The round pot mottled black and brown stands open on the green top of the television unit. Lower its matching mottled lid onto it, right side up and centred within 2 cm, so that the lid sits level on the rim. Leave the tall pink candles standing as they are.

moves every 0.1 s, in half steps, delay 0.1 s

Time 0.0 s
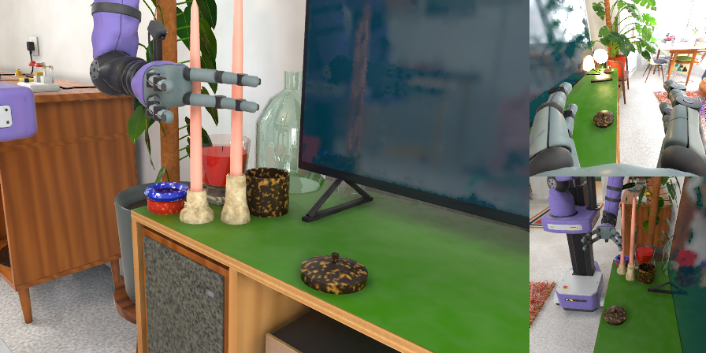C515 R484516409573507432432501427126t518426647i518574647m482574647r482426647e432430465

hold
R502500496510500497500t500506500i500494500m500494500r500506500
R505500491527498492500t500512500i500489500m500489500r500511500
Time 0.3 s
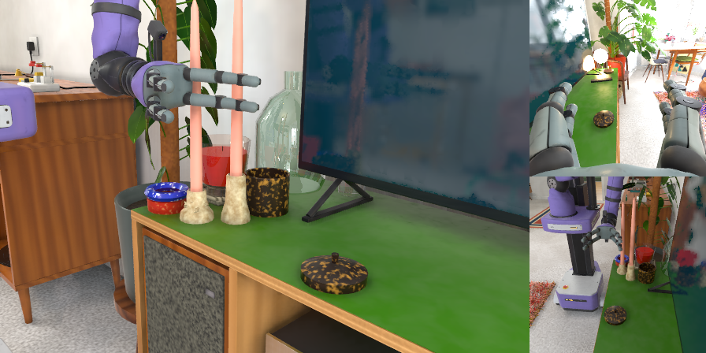C515 R484516409573508432432504427126t518427647i518573647m482573647r482427647e432429464

R509498485543500484500i500489500m500489500r500511500
R511500481555502480500t500509499i500489499m500489499r500511499
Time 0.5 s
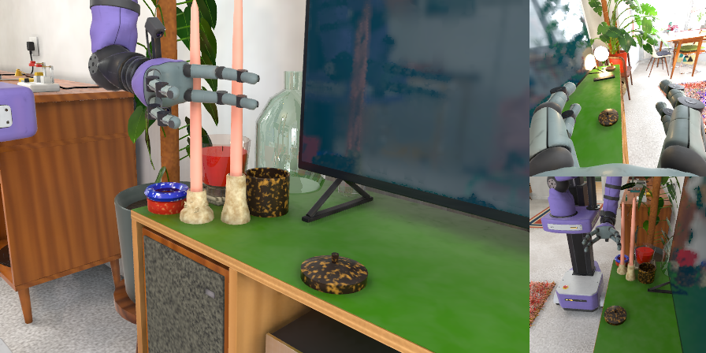C515 R485517407574517435433525430109t518438647i518563647m482563647r482437647e432425459

R512500480563504476500t500506500i500489500m500489500r500511500
R512500480567508475500t500506500i500489500m500489500r500511500
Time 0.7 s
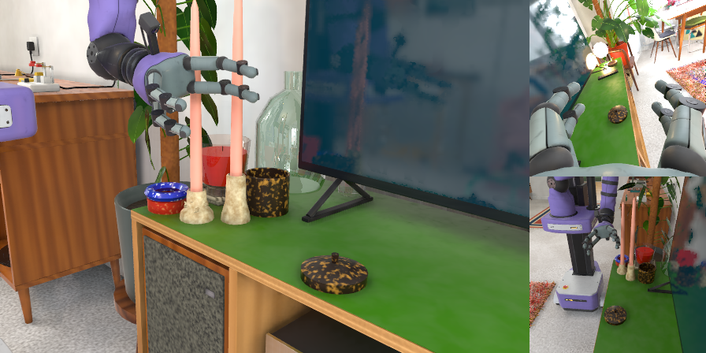C515 R487517405574525438435547441099t518441647i518556647m482556647r482444647e432420452

R512500483567512475500t500506500i500488500m500488500r500512500
R513502484567514475500t500506500i500489500m500489500r500511500
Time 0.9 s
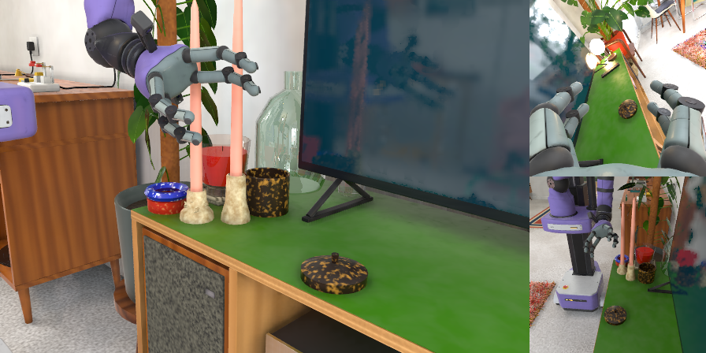C515 R488517403574532441437562454091t518444647i518551647m482551647r482449647e431415445

R514502486567518475500t500507500i500489500m500489500r500511500
R513500487565520476500t500508500i500488500m500488500r500512500
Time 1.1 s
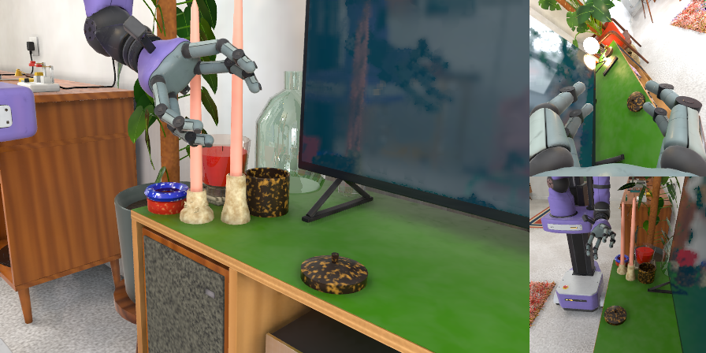C515 R489518402574539445441577476081t518448647i518545647m482545647r482455647e429411437

R513500490564524475500t500509500i500488500m500488500r500512500
R513502490564526475500t500509500i500488500m500488500r500512500
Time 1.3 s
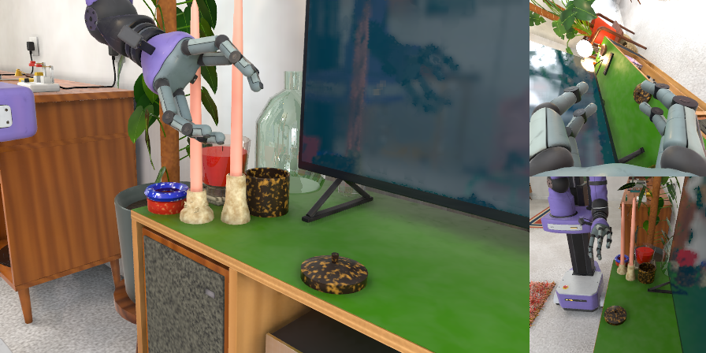C515 R490518401573545449448585501068t518453647i518538647m482538647r482462647e428409431

R514502489565528476500t500509500i500488500m500488500r500512500
R513502490565530476500t500510500i500488500m500488500r500512500
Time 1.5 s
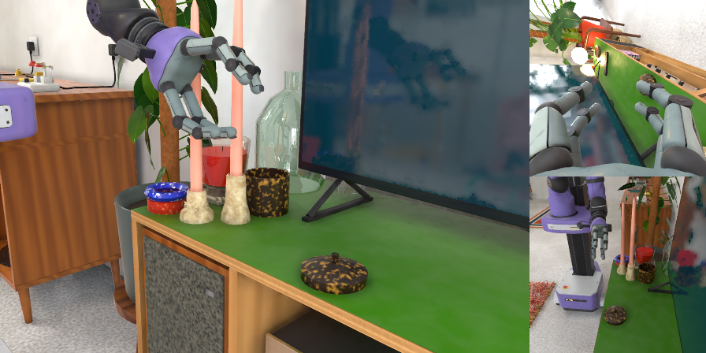C515 R492519400572551453457586527056t518459647i518531647m482531647r482469647e426406425

R514502492564530478500t500512500i500494500m500494500r500506500
R517504492562530479500t500512500i500495500m500495500r500505500
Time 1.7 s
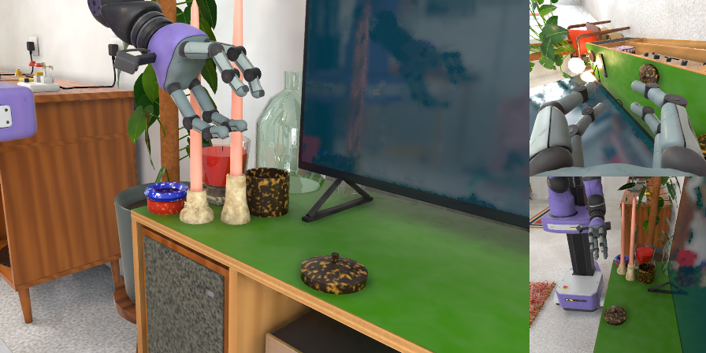C515 R494519399571555457469580552044t518465647i518525647m482525647r482475647e425405419

R517504489562532479500t500512500
R515506490561532480500t500502499i500493498m500493498r500507498
